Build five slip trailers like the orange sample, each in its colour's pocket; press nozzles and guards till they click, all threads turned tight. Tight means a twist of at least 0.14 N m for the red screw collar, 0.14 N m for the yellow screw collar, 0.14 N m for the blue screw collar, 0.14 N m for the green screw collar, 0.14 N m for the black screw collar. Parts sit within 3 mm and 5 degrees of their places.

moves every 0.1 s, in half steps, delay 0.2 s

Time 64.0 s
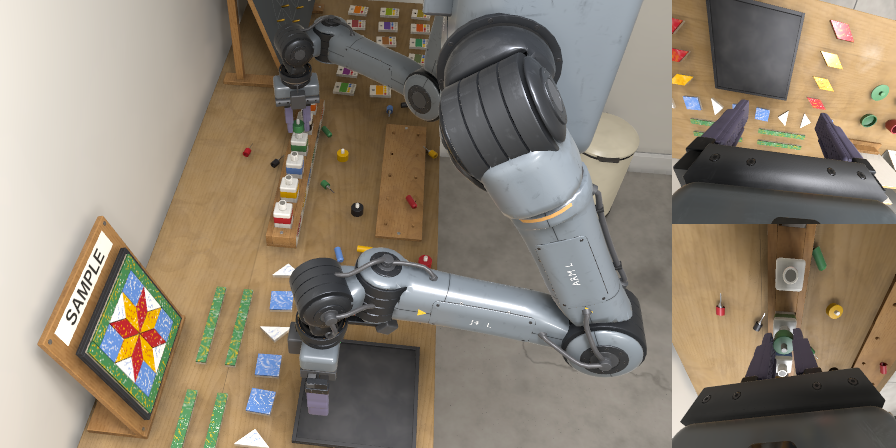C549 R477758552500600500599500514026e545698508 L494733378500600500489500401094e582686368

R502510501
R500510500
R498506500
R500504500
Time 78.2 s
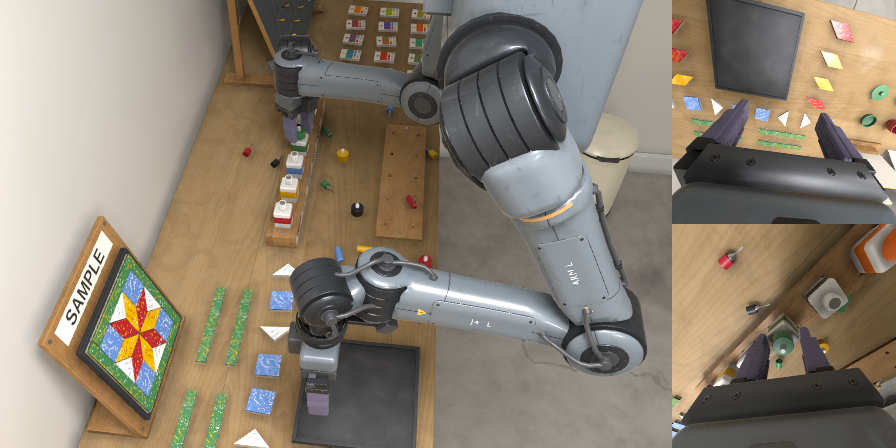C549 R478763552500600500564500576044e542697506 L494733378500600500489500401094e582685369

R498482500e521504526
R500464498500494500500e540504548
R511456487500464500500e558502552
R520456471500430500500
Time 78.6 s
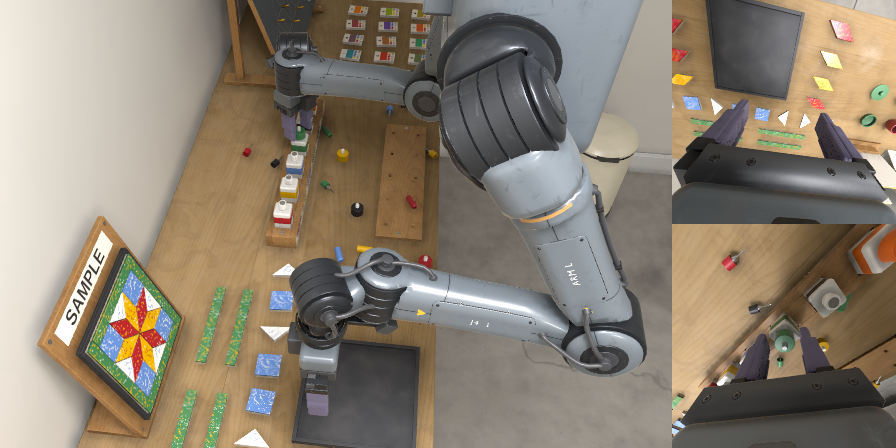C549 R477760552500600500564500577044e544698508 L494733378500600500489500401094e582686368

R536470444500408500500
R549486422500398500500
R559498405498396499500
R562500400498398500500
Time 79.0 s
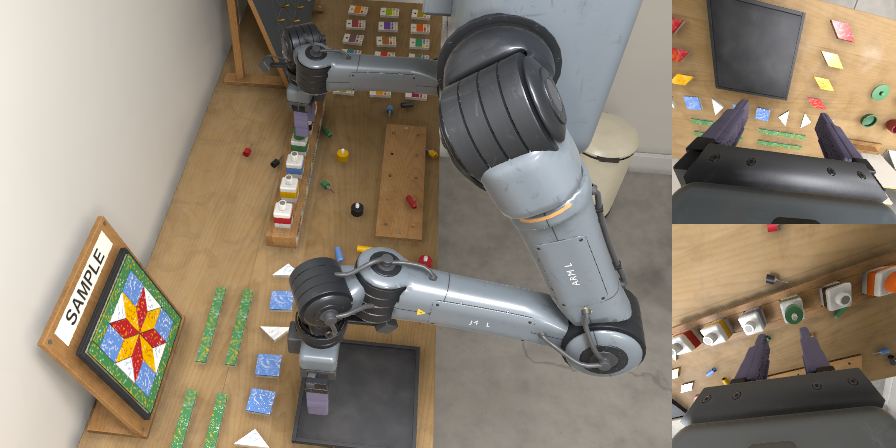C549 R483752543500600501513499599044e559697516 L494733378500600500489500401094e582686368

R564500398498400500500
R563500396500402500500
R562500398500406500500
R564500398500410500500
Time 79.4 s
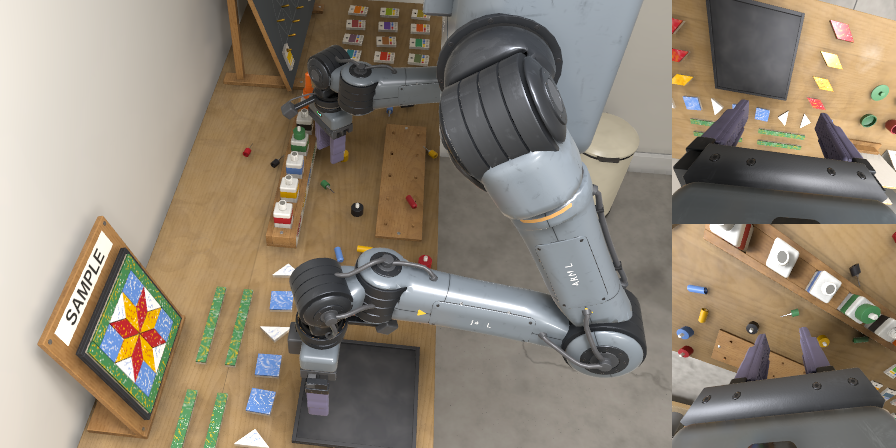C549 R497752521500600500438500579044e580694511 L494733378500600500489500401094e582686368

R564504398498414500500
R562506398498416499500
R561512397500420500500
R560522401500426500500
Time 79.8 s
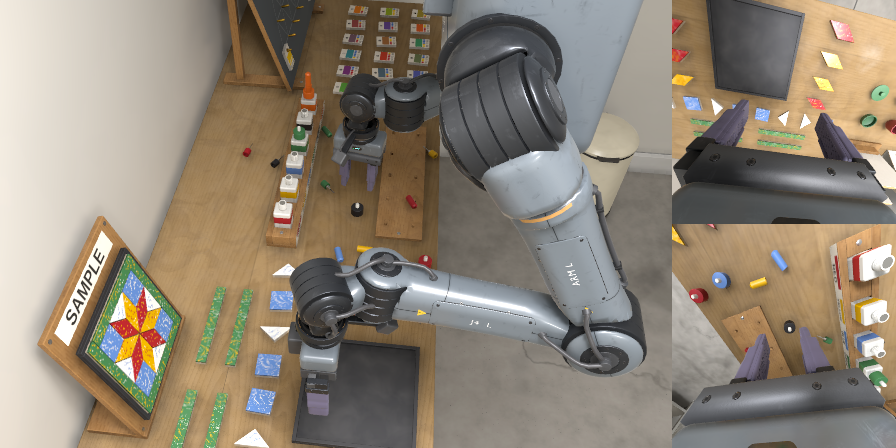C549 R512752498500600500402500521044e595686519 L494733378500600500489500401094e582686368

R558538408498436499500
R549552414498450500500
R532566445500472500500
R511572479500492500500
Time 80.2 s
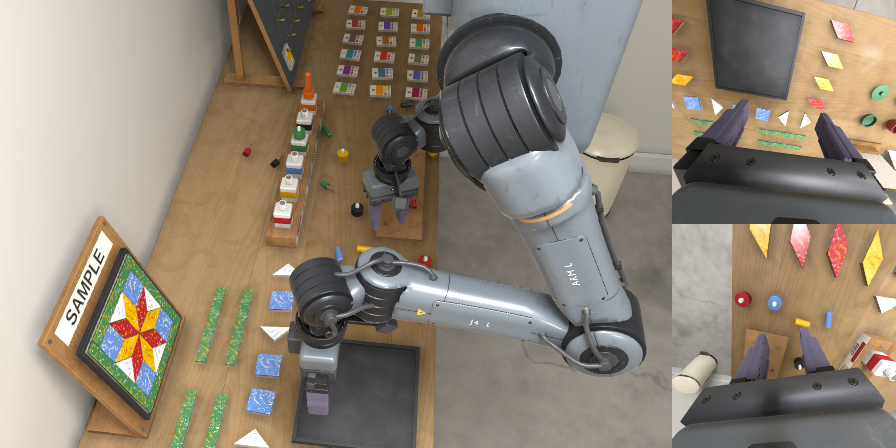C549 R526759476500600500406500466044e588684538 L494733378500600500489500401094e582686368

R504556493
R501534498e513502478
R497516503e502500493
Re501500498
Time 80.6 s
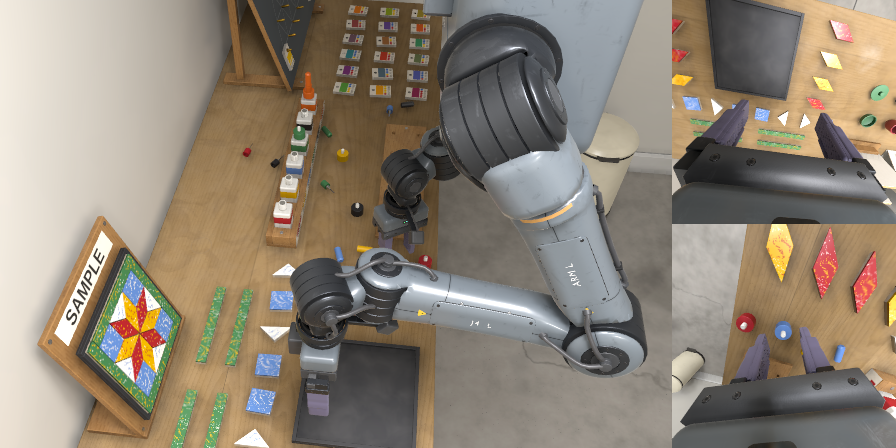C549 R529772471500600500409500459044e587687532 L494733378500600500489500401094e582686368

hold
R498500500
hold
hold
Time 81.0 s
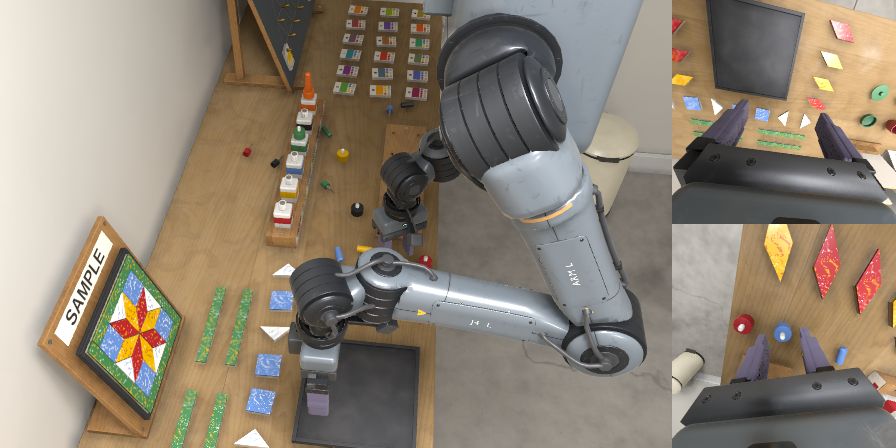C549 R529773471500600500409500459044e587687531 L494733378500600500489500401094e582686368

R501518504
R504534507
R505536505
R502530501
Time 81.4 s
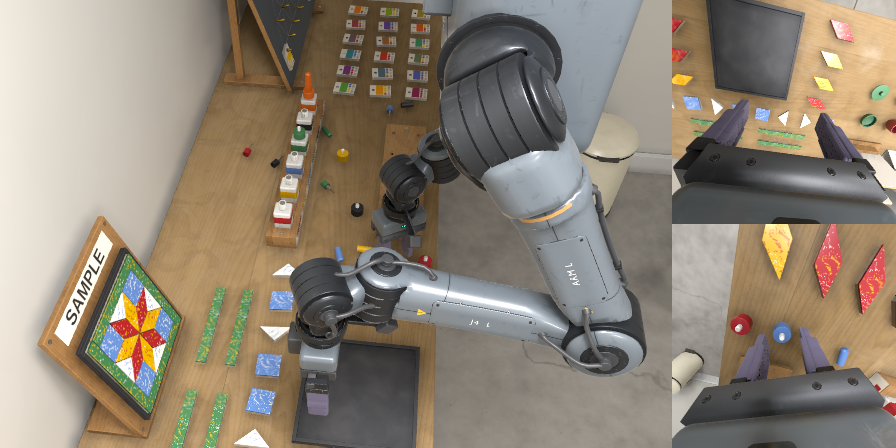C549 R529776472500600500409500459044e588687530 L494733378500600500489500401094e582686368

R498522500
R498514500
hold
hold
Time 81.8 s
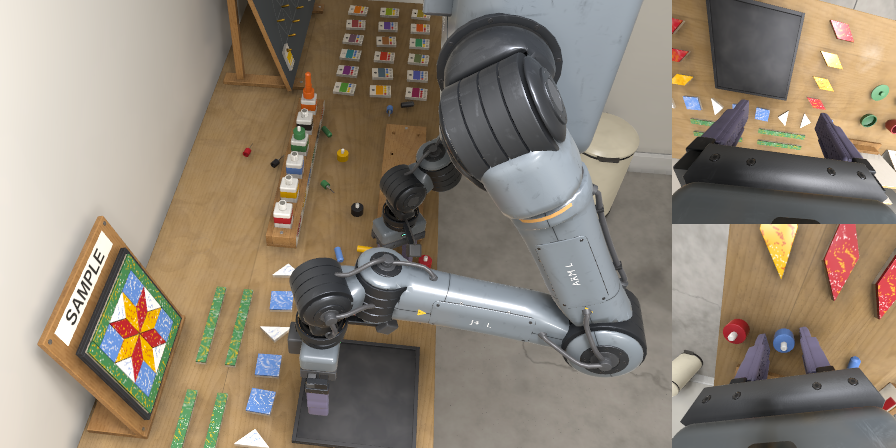C549 R529782472500600500409500459044e589688526 L494733378500600500489500401094e582686368

hold
R500500500500500500460
R500500500500500500460
R500500500500500500460
hold
R500500500500500500466
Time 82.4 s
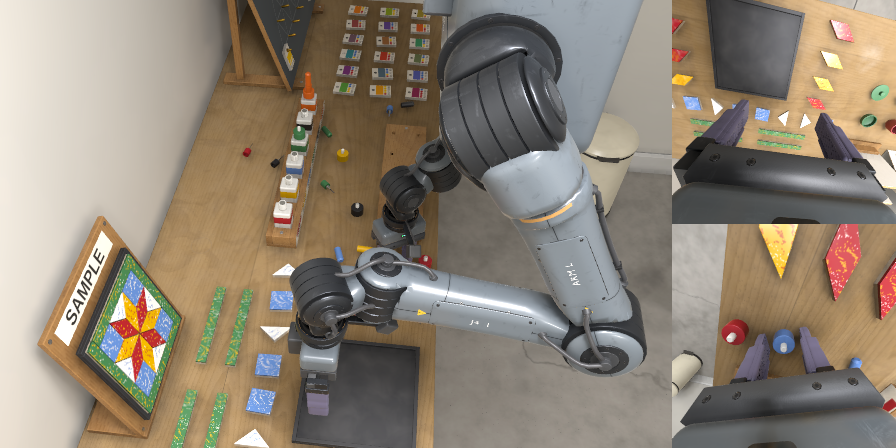C549 R529782472500600500409500459041e589688526 L494733378500600500489500401094e582686368

hold
R500488500500494500500
R500470500500484500500
R494444508500466500500
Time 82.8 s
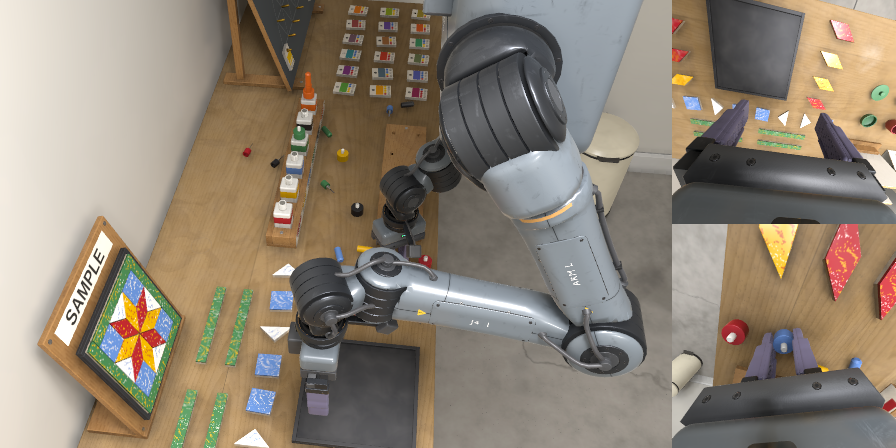C549 R529782472500600500409500459026e589688526 L494733378500600500489500401094e582686368

R485416516500446500500
R469408534500432500500
R449418554500426500500
R435438569500426500500
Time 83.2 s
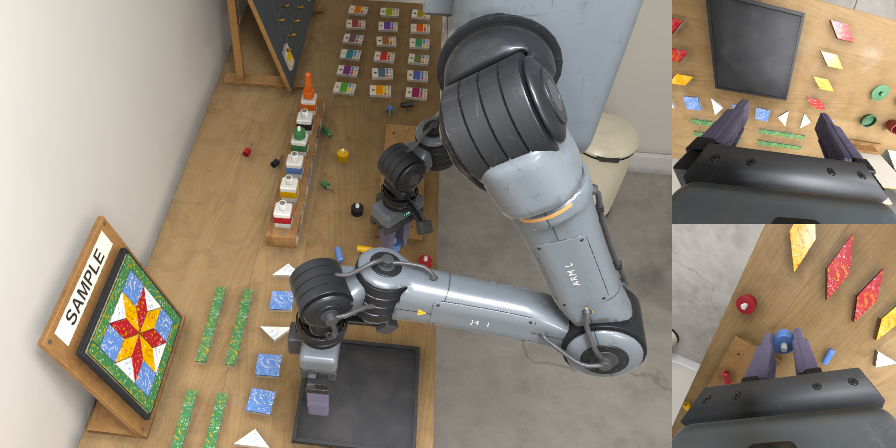C549 R527767475499600500427499432026e587686535 L494733378500600500489500401094e582686368

R427462582502430500500
R423482591502434500500
R420494594502438500500
R420500594502440500500
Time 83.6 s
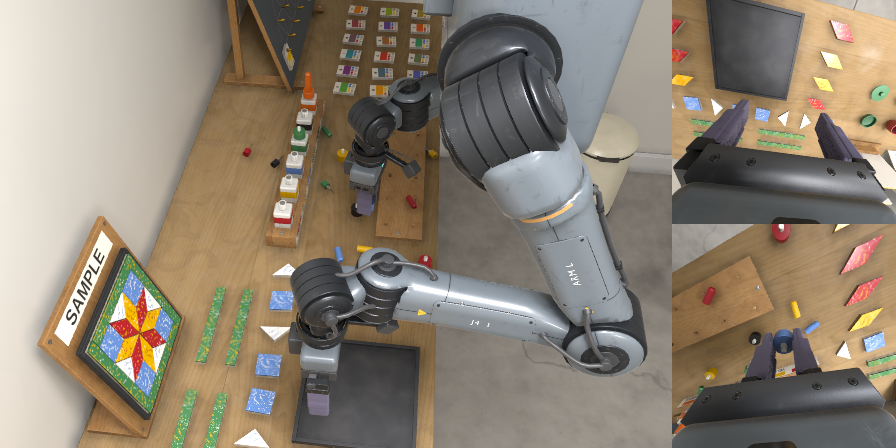C549 R512755491500600499474499403026e597685522 L494733378500600500489500401094e582686368

R418500594502438500500
R417500592500436500500
R419502590500434500500
R420504587502426501500
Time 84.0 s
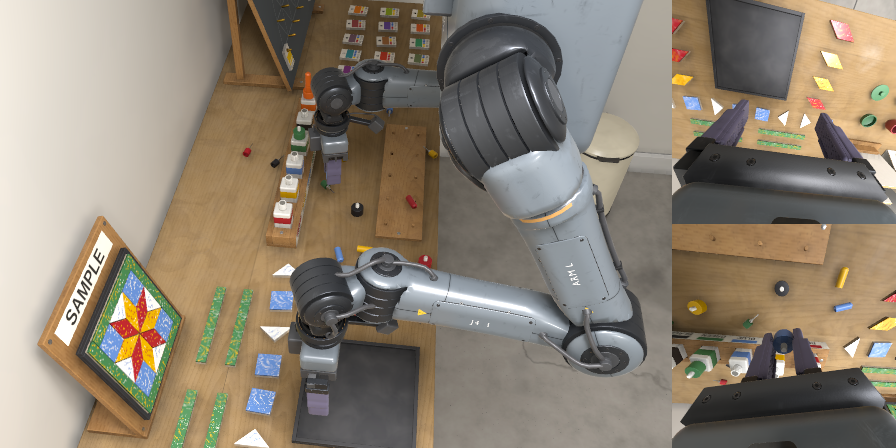C549 R495755512500600499522499402026e584692498 L494733378500600500489500401094e582686368

R423506583502414501500
R441508564500412500500
R469508532500422500500
R491510513500440500500
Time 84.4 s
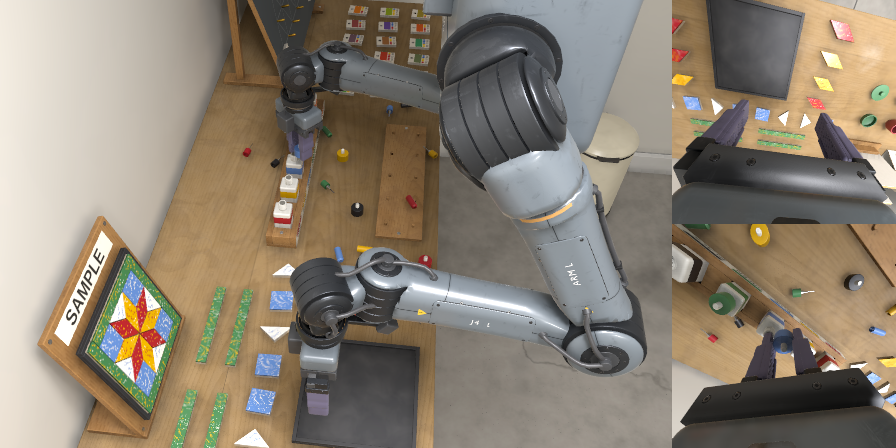C549 R478756530500600500574500432026e560698498 L494733378500600500489500401094e582686368

R499508504500460500500
R498504500500478500500
hold
hold
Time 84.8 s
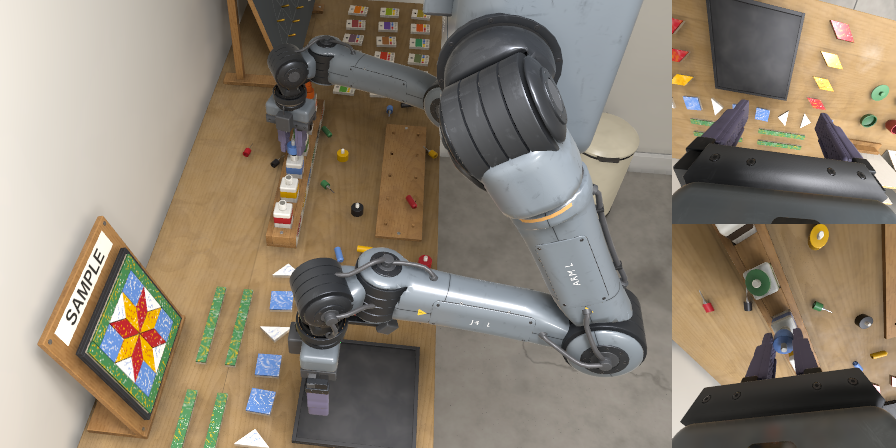C549 R475758533500600500594500467026e553698502 L494733378500600500489500401094e582686368

hold
R502502500500500502500
R503504497
R504508499
R500510500
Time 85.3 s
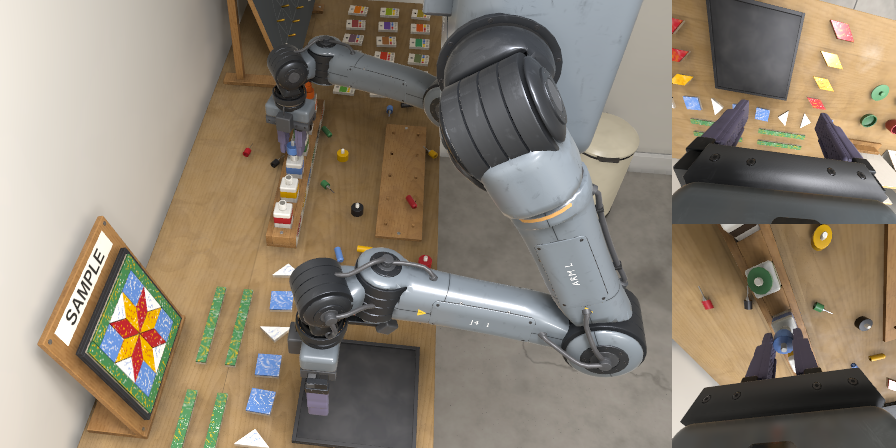C549 R475758533500600500595500469026e553698502 L494733378500600500489500401094e582686368

R500510500
R500508500
hold
R500502500
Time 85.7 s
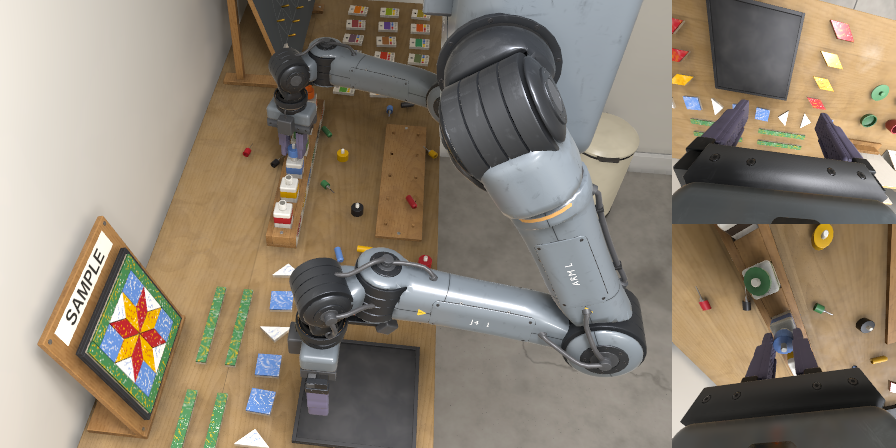C549 R476760533500600500595500469026e555698504 L494733378500600500489500401094e582686368

hold
hold
R500502500
R500506500
R500506500
